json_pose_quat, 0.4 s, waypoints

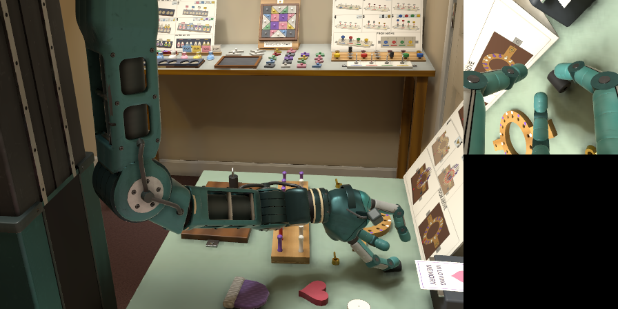R 439 199 53, 74 20 -64, -62 -17 -76, 38, tips 0 -27 152, 24 14 153, -23 13 152. Base. Camera 336 -643 595, -19 90 -40, 98 19 -5
{"arm": {"position": [0.439, 0.199, 0.053], "rotation": [0.334, -0.719, 0.552, -0.258], "gripper": 0.038, "thumb": [0.000, -0.027, 0.152], "index": [0.024, 0.014, 0.153], "middle": [-0.023, 0.013, 0.152]}, "base": [0.000, 0.000, 0.000]}

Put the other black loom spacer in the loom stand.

{"arm": {"position": [0.438, 0.199, 0.022], "index": [0.024, 0.014, 0.152], "middle": [-0.023, 0.014, 0.152]}}
